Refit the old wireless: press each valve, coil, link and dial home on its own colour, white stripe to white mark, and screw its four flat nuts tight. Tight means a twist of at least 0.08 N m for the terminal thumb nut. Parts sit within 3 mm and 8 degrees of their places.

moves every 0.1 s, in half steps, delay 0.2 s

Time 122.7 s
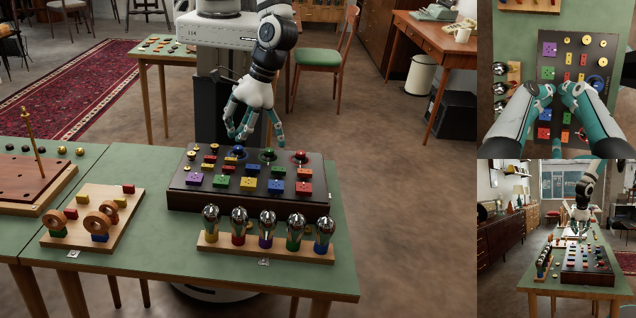C532 R507608450460592495576536554082t500484646i515495647m510513646r432594631l485495647e512470509

R496508447493500544500
R495514448493500544500
R495522450492498543500
R496530451492498543500
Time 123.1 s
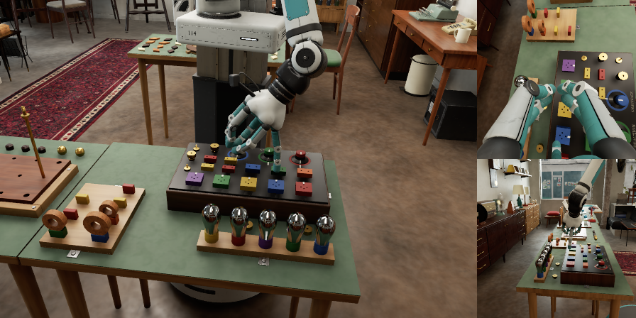C532 R506609437433574491560561551084t500484646i515495647m510513646r431595629l485495647e522486499

R495540459494500535500
R495546469496500526500
R496540482497498514500
R498532495498498505500
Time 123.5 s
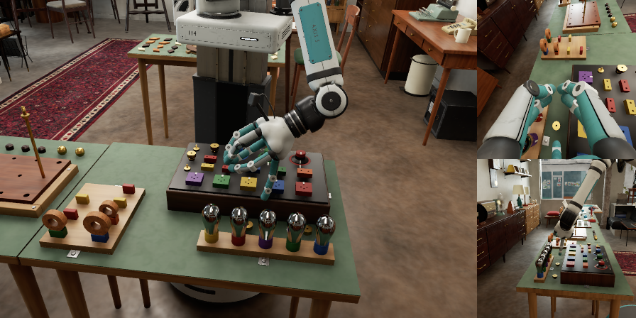C532 R504616426415551489540578549084t500484646i515495647m510513646r431595629l485495647e529508491

R498516501
R499504503498500501500
hold
hold
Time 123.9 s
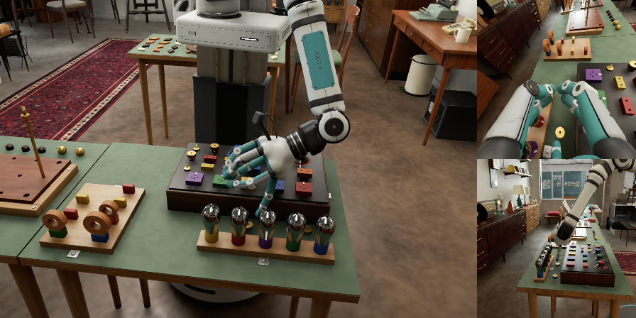C532 R504622424413547487536580548084t500484646i515495647m510513646r431595629l485495647e529513490

R499510503
R499524503
R501532502
R501530502
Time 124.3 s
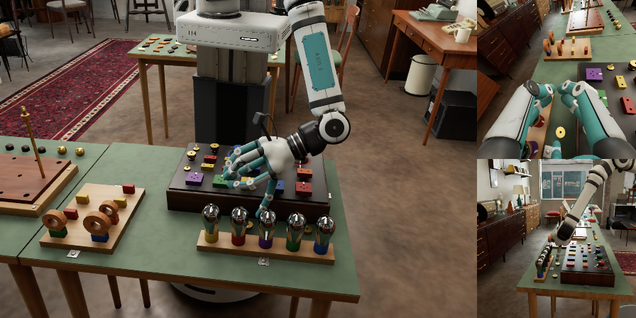C532 R504624425413547487536580548084t500484646i515495647m510513646r431595629l485495647e530516490

R499526503
R496518502
R485510505
R474500505
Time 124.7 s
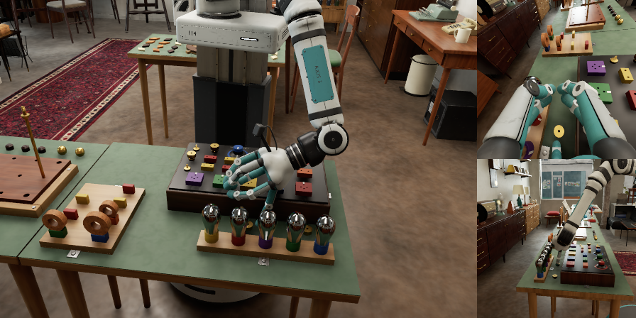C532 R504630424412547487536580548084t500484646i515495647m510513646r431595629l485495647e530521489

R466496506
R463496505
R466498506
R472498506
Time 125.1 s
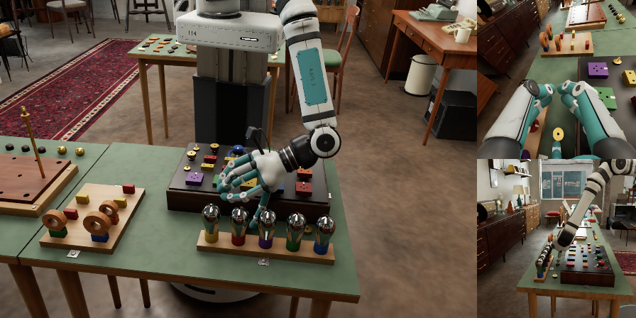C532 R499631425413547487536580548084t500484646i515495647m510513646r431595629l485495647e527519488

R485498505
hold
hold
R500498504
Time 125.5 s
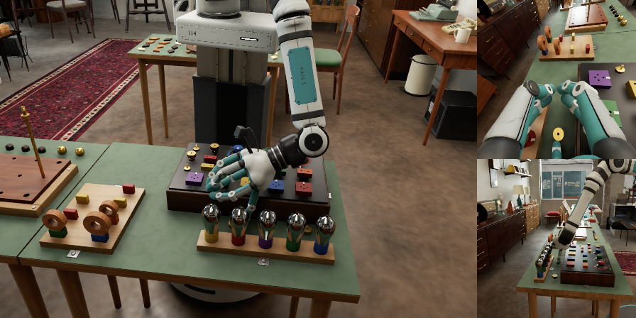C532 R494631426413547487536580548084t500484646i515495647m510513646r431595629l485495647e525518487

hold
R489498505
R476498504
R465498504
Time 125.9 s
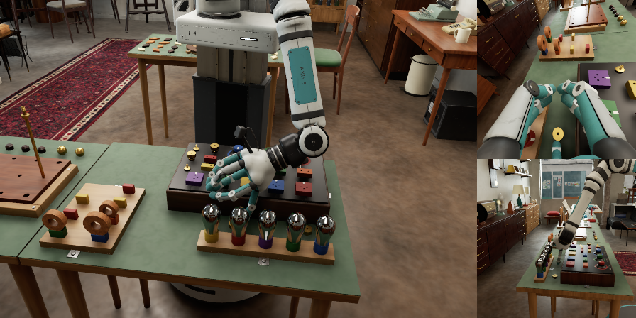C532 R494631426413547487536580548084t500484646i515495647m510513646r431595629l485495647e525518487

R463496505
R467498504
R473498503
R484498503
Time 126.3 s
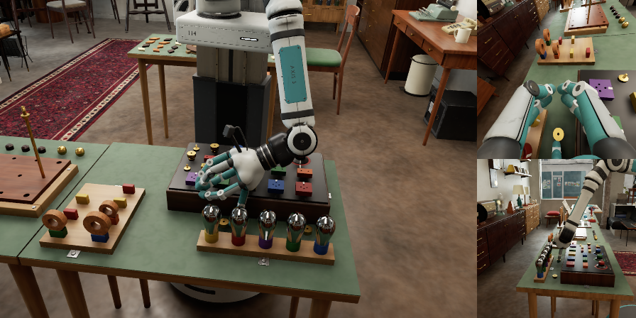C532 R486631426413547487536580548084t500484646i515495647m510513646r431595629l485495647e521516486

hold
hold
hold
R502498510
R503498516
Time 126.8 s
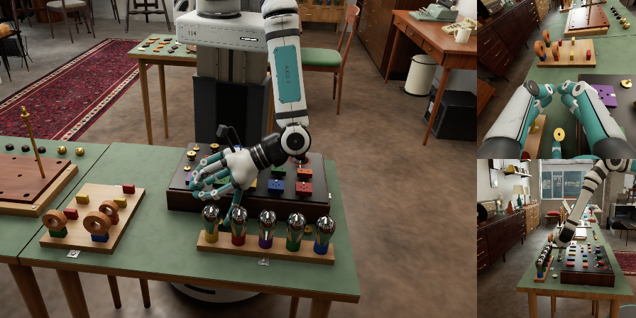C532 R484631426413547487536580548084t500484646i515495647m510513646r431595629l485495647e520515486

R490496511
R474498500
R463498496
R463498494
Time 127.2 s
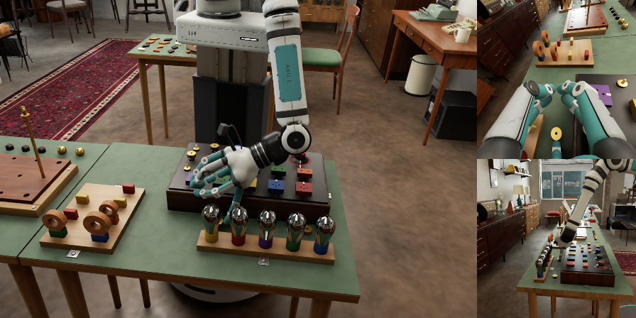C532 R483631428413547487536580548084t500484646i515495647m510513646r431595629l485495647e519514486

R466498497r501499500
R471498498
hold
R494498501r499501499
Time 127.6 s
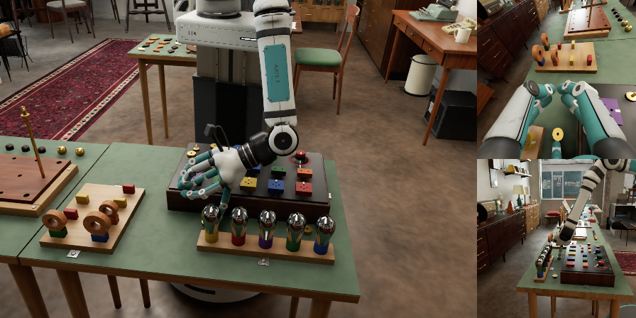C532 R476631427413547487536580548083t500484646i515495647m510513646r431595630l485495647e515514484

hold
hold
R503498512
R505498522
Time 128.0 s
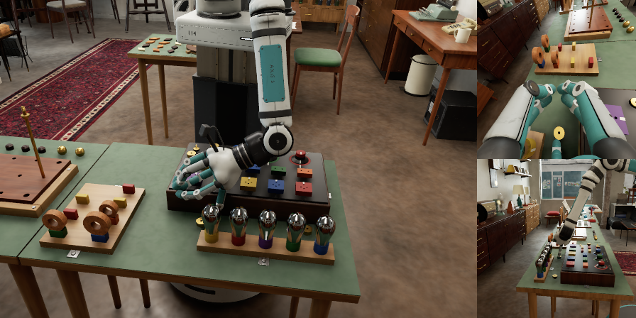C532 R475631426413547487536580548083t500484646i515495647m510513646r432594630l485495647e515514484

R498498525
R489498520
R480500504
R475500489
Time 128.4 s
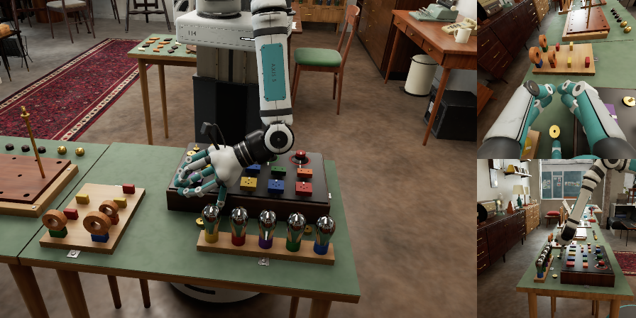C532 R475631430413547487536580548083t500484646i515495647m510513646r431594630l485495647e515512485

R470498482
R470498481
R472498482
R478498485
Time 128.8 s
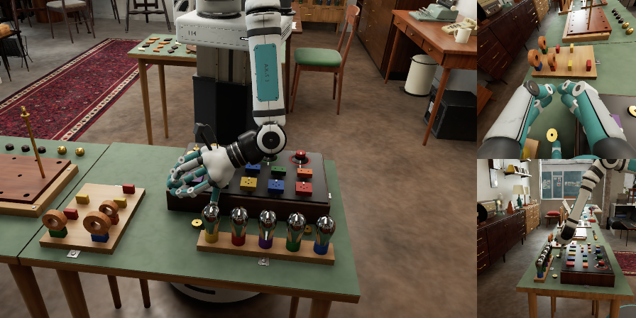C532 R469632427413547488536580548083t500484646i515495647m510513646r431594630l485495647e511513483

R488496492
hold
hold
hold
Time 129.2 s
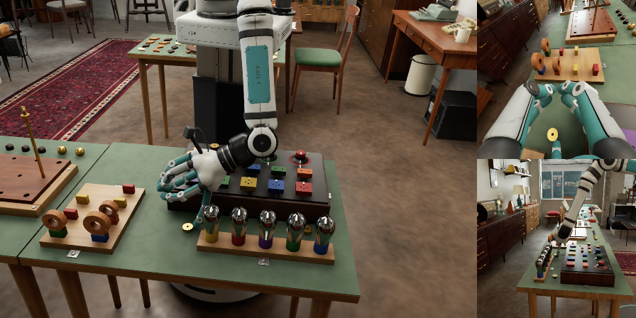C532 R466632424413547487536580548083t500484646i515495647m510513646r431595630l485495647e509514483

R497496508
R496494511
R491496504
R486496493
R484498488
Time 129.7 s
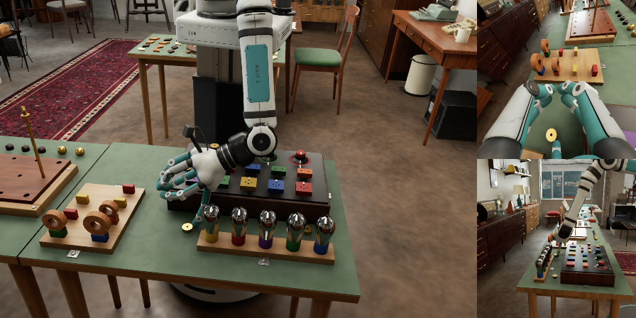C532 R465631426413547487536580548083t500484646i515495647m510513646r431594630l485495647e509513483

R486498489
R491498495
hold
hold
